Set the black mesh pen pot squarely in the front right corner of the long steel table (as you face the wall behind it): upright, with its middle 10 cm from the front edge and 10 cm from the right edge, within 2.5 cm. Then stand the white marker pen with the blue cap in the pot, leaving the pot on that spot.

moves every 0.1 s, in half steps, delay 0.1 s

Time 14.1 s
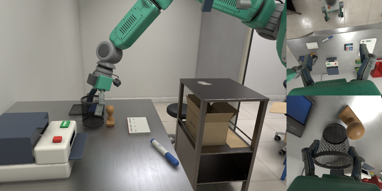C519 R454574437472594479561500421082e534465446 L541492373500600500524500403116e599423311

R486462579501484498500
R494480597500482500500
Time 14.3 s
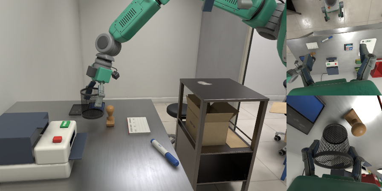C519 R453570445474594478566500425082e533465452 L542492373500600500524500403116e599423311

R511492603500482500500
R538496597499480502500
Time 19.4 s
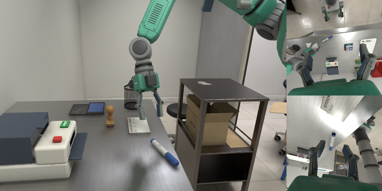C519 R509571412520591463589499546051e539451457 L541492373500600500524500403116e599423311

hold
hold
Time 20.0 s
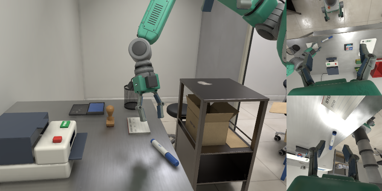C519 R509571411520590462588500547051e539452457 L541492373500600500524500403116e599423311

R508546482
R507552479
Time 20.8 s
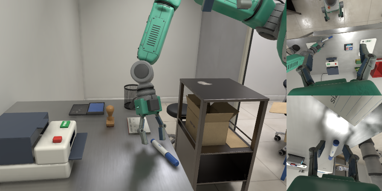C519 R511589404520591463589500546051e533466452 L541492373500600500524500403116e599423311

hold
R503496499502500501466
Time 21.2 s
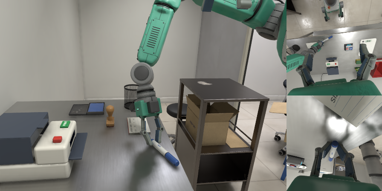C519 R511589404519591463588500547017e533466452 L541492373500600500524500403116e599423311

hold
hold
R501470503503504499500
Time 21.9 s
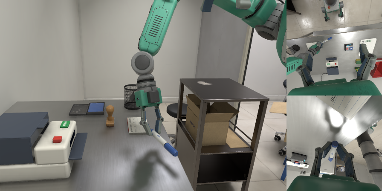C519 R510579406518592466590498543017e537456450 L541492373500600500524500403116e599423311

R492406548514508499500
R492430548520512497500
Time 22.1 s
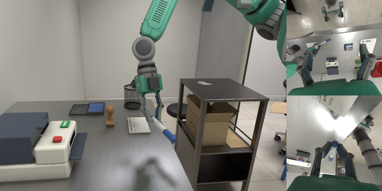C519 R510566411517594471592496539017e545442448 L542492373500600500524500403116e598423311

R493452542526518499500
R495464538531520499500
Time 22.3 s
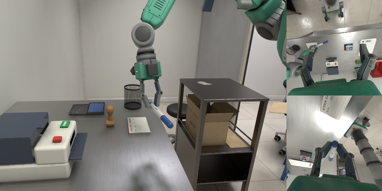C519 R508559417516596478594492534017e550438444 L542492373500600500524500403116e598423311

R495466538533520498500
R493466544533520498500
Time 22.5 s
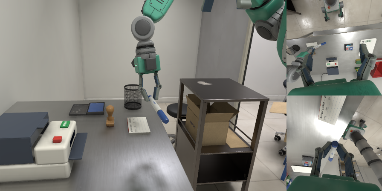C519 R507556421515598488596488525017e553436437 L541492373500600500524500403116e598423311

R492466551531520499500
R489468560531520499500
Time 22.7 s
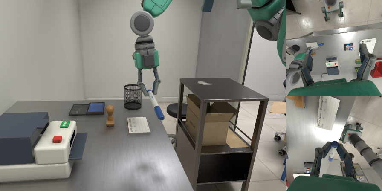C519 R507553425515599496597486518017e555435434 L541492373500600500524500403116e598423311

R488468567532520500500e508514452
R489466569532520500500e504516461
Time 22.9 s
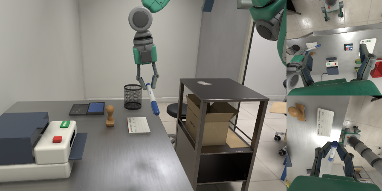C519 R505549433516598509598484507017e558436427 L542492373500600500524500403116e598423311

R490464568533520498500e495514484
R490466568533522498500e486512504
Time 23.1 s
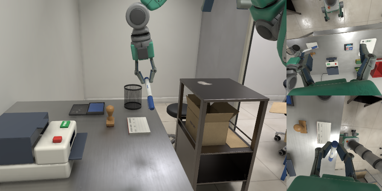C519 R503546441517597519599483497017e558436425 L541492373500600500524500403116e598423311

R489466569532522500500e486516501
R489466569531520499500e484520496
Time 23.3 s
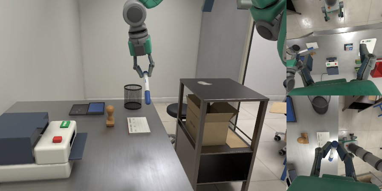C519 R502542448520594529598483487017e557437425 L542492373500600500524500403116e598423311

R490464568531520497500e478522502
R491466566533520498500e478526499
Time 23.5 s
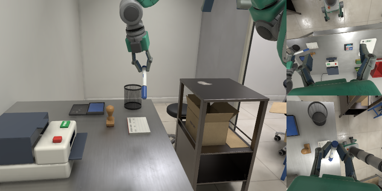C519 R500539456523590538596485478017e555439425 L541492373500600500524500403116e598423311

R491468561532520500500
R494474552532520500500
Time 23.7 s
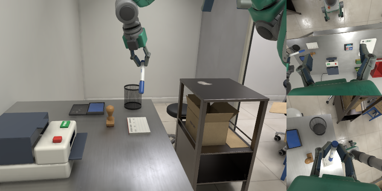C519 R499536463527584546594487468017e553442425 L541492373500600500524500403116e598423311

R493480544532520500500e471534502
R493484544529518498500
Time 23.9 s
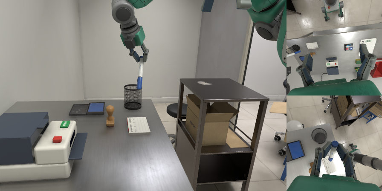C519 R498533469531578554591492460017e551445424 L541492373500600500524500403116e598423311

R494486552523514499500
R494492561516510500500
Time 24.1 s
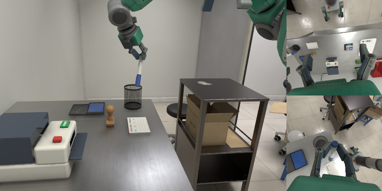C519 R497532474535572559588495453017e548448425 L541492373500600500524500403116e598423311

R492498564512508500500
R493504558509506500500
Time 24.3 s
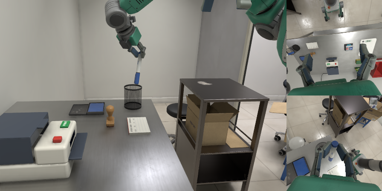C519 R496531479537570561587498451017e547449427 L541492373500600500524500403116e598423311

R493508546507504499500
R496506532504502500500
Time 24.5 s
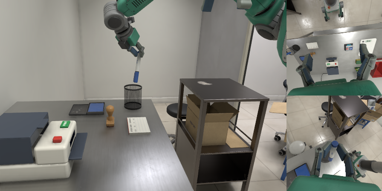C519 R494533487539567563585499448017e543453431 L541492373500600500524500403116e598423311

R500504521504502500500
R501500507
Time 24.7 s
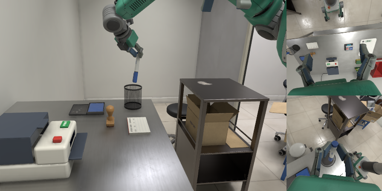C519 R493534491540566563585500447017e542454432 L541492373500600500524500403116e599423311

hold
R504496497
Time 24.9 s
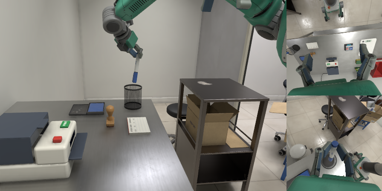C519 R493534491540566564585500447017e541454432 L541492373500600500524500403116e599423311

hold
R504500497
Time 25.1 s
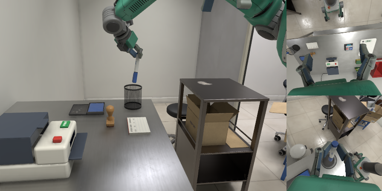C519 R493534491540566564585500447017e541454432 L541492373500600500524500403116e599423311

R501522494
R499546490503500499500
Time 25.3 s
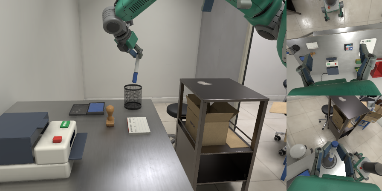C519 R493536491540566564585500447017e541456432 L542492373500600500524500403116e599423311

R495564488504500497500
R494570485504500497500
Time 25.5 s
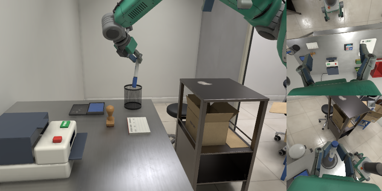C519 R492544490541564565585500447017e538461432 L542492373500600500524500403116e599423311

R496564486
R497556489
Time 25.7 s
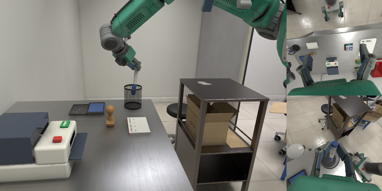C519 R491551488541563566585500447017e536467431 L541492373500600500524500403116e599423311

R499544490
R500536491
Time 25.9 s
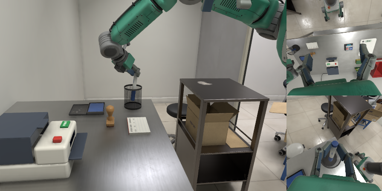C519 R491557488541563565585500447017e535471432 L541492373500600500524500403116e599423311

R499526493
R500518496
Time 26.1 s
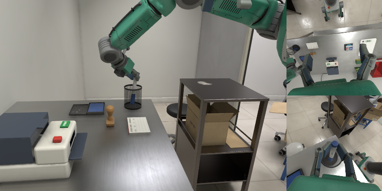C519 R490560487541563565585500447017e534474432 L541492373500600500524500403116e599423311

R502506497
hold
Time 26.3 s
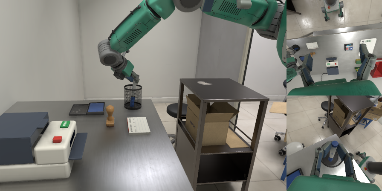C519 R490562487541563566585500447017e534475432 L541492373500600500524500403116e599423311

hold
hold
R502498497500500500534
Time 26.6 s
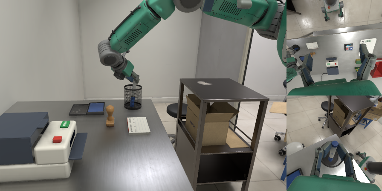C519 R490562487541563566585500447017e534475432 L542492373500600500524500403116e599423311

hold
hold
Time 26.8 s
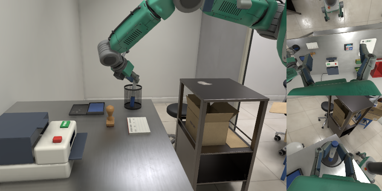C519 R490562487541563566585500447019e534475432 L542492373500600500524500403116e599423311

hold
hold
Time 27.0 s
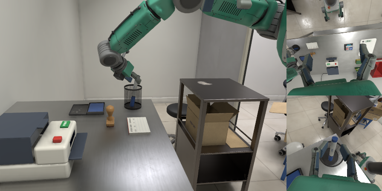C519 R490562487541563566585500447051e534475432 L541492373500600500524500403116e599423311

hold
R502492497
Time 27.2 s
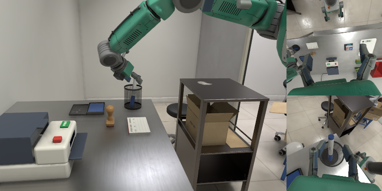C519 R490562487541563566585500447051e534475432 L541492373500600500524500403116e599423311

R494480483
R482464467
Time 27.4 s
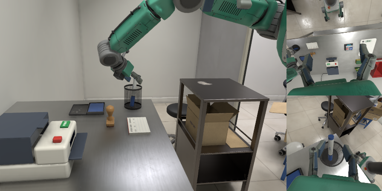C519 R489561485541563566585500447051e534475431 L541492373500600500524500403116e599423311

R474446451
R469436444
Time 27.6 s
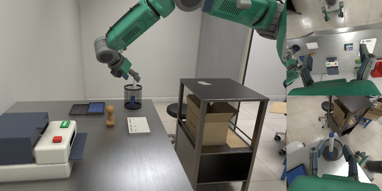C519 R486555480541563566585500447051e535474430 L541492373500600500524500403116e599423311

R470430447500500500500
R475428454
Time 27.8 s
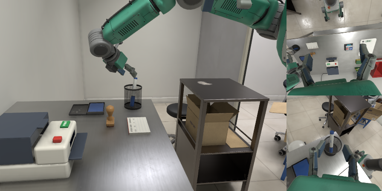C519 R483548474541563566585500447051e535472429 L541492373500600500524500403116e599423311

R483430465
R490438474
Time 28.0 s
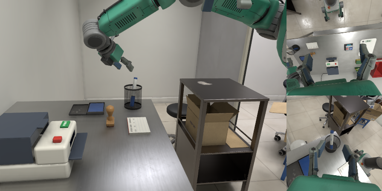C519 R480541470541564566585500447051e536470429 L541492373500600500524500403116e599423311

R494446483
R496454486
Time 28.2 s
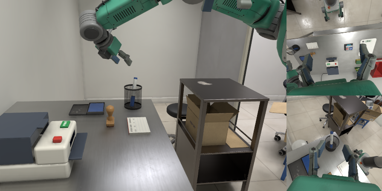C519 R479535468541564566585500447051e537469428 L541492373500600500524500403116e599423311

R499466490
R499476493
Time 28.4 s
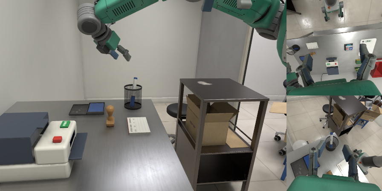C519 R478532467541564565585500447051e537468428 L541492373500600500524500403116e599423311

R502486497
R503492499
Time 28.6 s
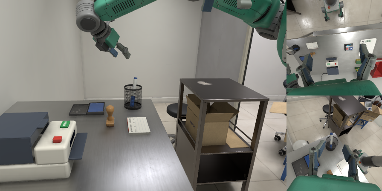C519 R478530467541563565585500447051e537467429 L541492373500600500524500403116e599423311

hold
hold
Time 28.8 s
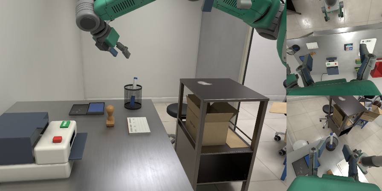C519 R478530467541563565585500447051e537467429 L541492373500600500524500403116e599423311

hold
hold
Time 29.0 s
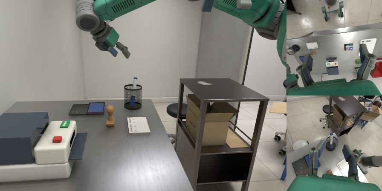C519 R478530467541563566585500447051e537467429 L541492373500600500524500403116e599423311

hold
hold
